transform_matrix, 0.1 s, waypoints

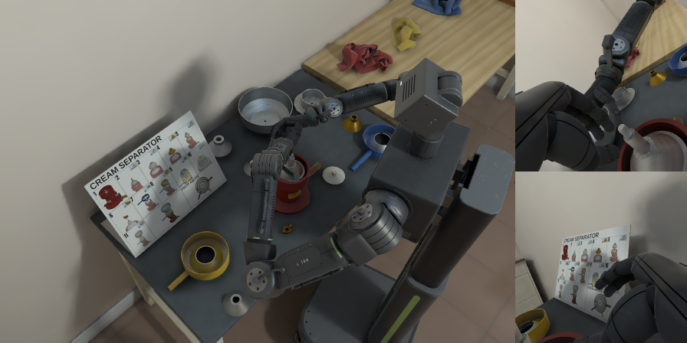R 463 -92 994, -3 89 -45, 96 15 24, 55, tips 13 5 104, 20 73 105, 5 73 105, -9 34 56, -18 33 50. L 406 -5 1042, 6 -34 -94, -18 92 -35, 13, tips 13 -26 104, 20 -52 106, 5 -52 105, -8 -33 54, -18 -33 49. Base. Camera 45 787 2117, 30 -52 -80, -86 -50 0
right matrix: -0.281 0.959 -0.026 0.463 0.429 0.150 0.891 -0.092 0.858 0.239 -0.454 0.994; gripper: 0.055; thumb: 0.013 0.005 0.104; index: 0.020 0.073 0.105; middle: 0.005 0.073 0.105; ring: -0.009 0.034 0.056; little: -0.018 0.033 0.050
left matrix: -0.982 -0.179 0.064 0.406 -0.190 0.921 -0.342 -0.005 0.002 -0.347 -0.938 1.042; gripper: 0.013; thumb: 0.013 -0.026 0.104; index: 0.020 -0.052 0.106; middle: 0.005 -0.052 0.105; ring: -0.008 -0.033 0.054; little: -0.018 -0.033 0.049
base: 0.000 0.000 0.000

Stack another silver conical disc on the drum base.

right matrix: -0.285 0.958 -0.026 0.469 0.432 0.152 0.889 -0.106 0.856 0.242 -0.458 0.996; gripper: 0.056; index: 0.020 0.074 0.105; ring: -0.009 0.034 0.055
left matrix: -0.977 -0.204 0.068 0.413 -0.215 0.918 -0.333 0.063 0.005 -0.340 -0.940 1.057; gripper: 0.019; thumb: 0.013 -0.023 0.104; index: 0.021 -0.056 0.105; middle: 0.005 -0.056 0.105; ring: -0.008 -0.033 0.055; little: -0.018 -0.033 0.048
base: 0.000 0.000 -0.001
